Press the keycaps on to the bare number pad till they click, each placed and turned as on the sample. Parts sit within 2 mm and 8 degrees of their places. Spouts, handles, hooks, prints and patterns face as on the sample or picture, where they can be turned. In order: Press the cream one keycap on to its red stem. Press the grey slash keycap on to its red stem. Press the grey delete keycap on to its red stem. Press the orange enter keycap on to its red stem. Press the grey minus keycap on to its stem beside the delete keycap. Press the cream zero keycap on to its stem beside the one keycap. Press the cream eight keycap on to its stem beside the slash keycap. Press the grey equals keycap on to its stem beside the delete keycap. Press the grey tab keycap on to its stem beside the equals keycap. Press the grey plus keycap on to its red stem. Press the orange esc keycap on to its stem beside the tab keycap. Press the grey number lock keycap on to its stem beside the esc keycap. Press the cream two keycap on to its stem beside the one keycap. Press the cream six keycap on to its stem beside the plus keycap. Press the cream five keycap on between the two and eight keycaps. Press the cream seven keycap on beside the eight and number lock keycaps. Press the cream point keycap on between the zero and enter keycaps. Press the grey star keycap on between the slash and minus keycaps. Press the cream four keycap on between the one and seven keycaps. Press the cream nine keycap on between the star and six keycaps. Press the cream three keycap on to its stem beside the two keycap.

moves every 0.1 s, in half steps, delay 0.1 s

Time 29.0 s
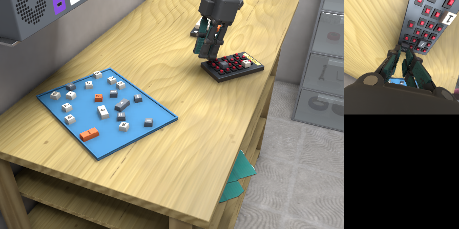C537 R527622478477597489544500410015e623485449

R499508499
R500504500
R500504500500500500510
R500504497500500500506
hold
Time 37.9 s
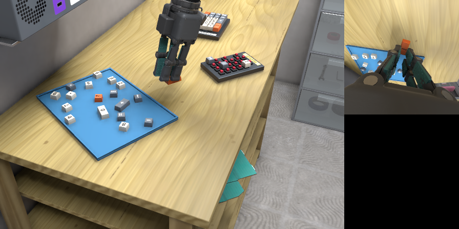C537 R504619448477596486552500414015e603481436

R587500580501506499500
R586500582501506499500
R586500582501506499500
R586500582500506497500
R584500580499504499500
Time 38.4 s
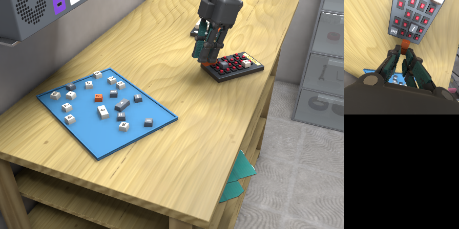C537 R526619468477596488548500412015e623481446

R580500576500504500500
R566502562501504499500
R550502547501504499500
R525502526
R511502509
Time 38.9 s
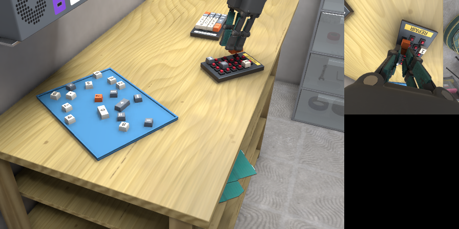C537 R546620487477596488544499410015e640484452

hold
R499502499
hold
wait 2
R500502500
R499504501
